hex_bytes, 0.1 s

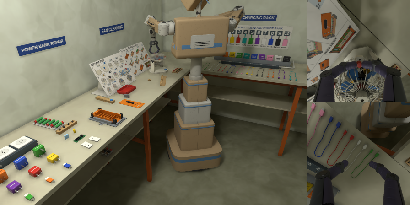R 592 540 2162, 0 100 0, -99 0 -12, 52, tips 0 -35 146, 0 34 147. L -16 579 2284, 3 100 1, 97 -3 26, 10, tips 0 15 130, 0 -12 130. Base. Camera 1587, -2 46 89, 100 4 0

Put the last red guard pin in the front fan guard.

8008008008008008009618008008008008008007F080F82A80680B7F4FFF800800800800800800800800800
